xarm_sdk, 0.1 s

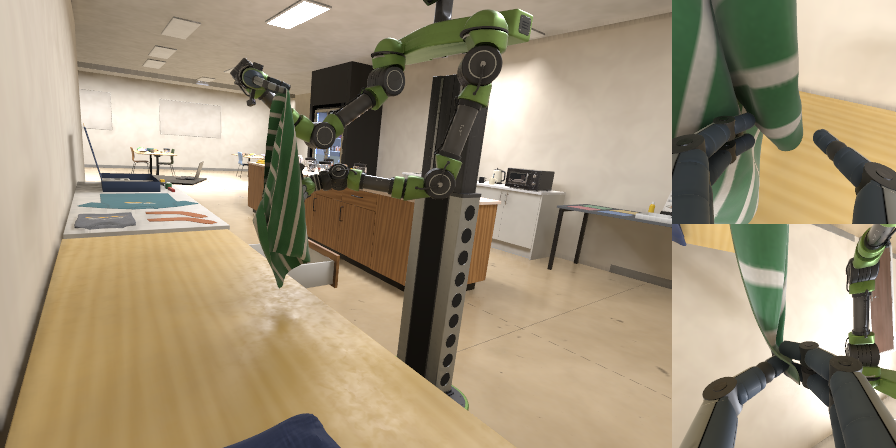R 629 -41 1456, -46 84 -29, -88 -48 0, 0, tips 0 -2 141, 12 4 144, -12 5 145. L 606 -83 1120, 90 26 -34, 27 -96 -3, 58, tips 0 38 145, 12 -36 146, -12 -37 146. Base. Camera 1131 1012 1309, -56 -81 -21, -83 55 7
right.set_servo_cartesian([628.7, -40.9, 1456.3, -179.5, 73.0, -61.0])
right.set_gripper_position(0)
right.move_thumb(0.0, -2.2, 141.4)
right.move_index(11.5, 4.1, 144.0)
right.move_middle(-11.5, 5.3, 144.5)
left.set_servo_cartesian([605.9, -83.4, 1120.2, -174.9, -69.9, 10.6])
left.set_gripper_position(388)
left.move_thumb(0.0, 38.1, 145.2)
left.move_index(11.5, -36.4, 146.5)
left.move_middle(-11.5, -36.6, 146.4)
base.move(0.0, 0.0, 0.0)

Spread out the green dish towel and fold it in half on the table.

right.set_servo_cartesian([628.7, -41.0, 1456.4, -179.5, 73.0, -60.9])
right.move_thumb(0.0, 15.4, 130.4)
right.move_index(11.5, -11.5, 135.6)
right.move_middle(-11.5, -10.9, 136.1)
left.set_servo_cartesian([608.6, -83.2, 1121.7, -177.8, -65.8, 17.8])
left.set_gripper_position(374)
left.move_thumb(0.0, 37.1, 145.2)
left.move_index(11.5, -35.4, 146.5)
left.move_middle(-11.5, -35.6, 146.4)
